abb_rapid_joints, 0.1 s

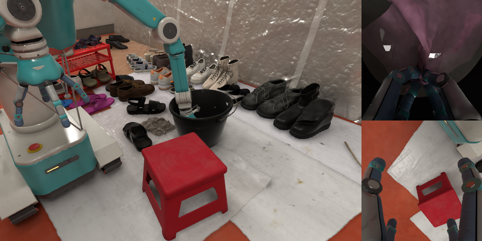R joints 98 23 -67 105 75 -99 10, 418 15 475, 0 0 -100, 0 100 0, 126, tips 0 -73 123, 72 0 123, 0 72 123, -72 0 123. L joints 41 57 -94 52 60 -2 -84, 303 555 46, 15 6 -99, 60 79 14, 1, tips 0 7 125, 10 0 124, 0 -7 123, -9 0 125. Torso joints 22. Camera 942 -55 740, -63 54 -56, 66 75 -2
T_ROB_R: MoveAbsJ [97.6,23.1,-67.1,105.3,74.5,-99.2,9.9], vmax, fine, tool0;
T_ROB_R: g_MoveTo 126.1;
T_ROB_R: Set_thumb [0.0,-72.5,123.2];
T_ROB_R: Set_index [72.4,0.0,123.3];
T_ROB_R: Set_middle [0.0,72.4,123.3];
T_ROB_R: Set_ring [-72.4,0.0,123.3];
T_ROB_L: MoveAbsJ [40.6,56.7,-94.1,51.6,59.9,-1.6,-84.0], vmax, fine, tool0;
T_ROB_L: g_MoveTo 1.1;
T_ROB_L: Set_thumb [0.0,7.2,125.3];
T_ROB_L: Set_index [10.2,0.0,123.7];
T_ROB_L: Set_middle [0.0,-7.3,122.7];
T_ROB_L: Set_ring [-8.9,0.0,125.2];
Set_torso [22.1];

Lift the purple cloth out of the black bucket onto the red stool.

T_ROB_L: MoveAbsJ [36.6,60.2,-84.6,57.5,54.8,-5.9,-85.4], vmax, fine, tool0;
T_ROB_L: g_MoveTo 0.0;
T_ROB_L: Set_thumb [0.0,-10.2,115.1];
T_ROB_L: Set_index [-8.2,0.0,112.6];
T_ROB_L: Set_middle [0.0,8.5,112.2];
T_ROB_L: Set_ring [11.7,0.0,111.5];
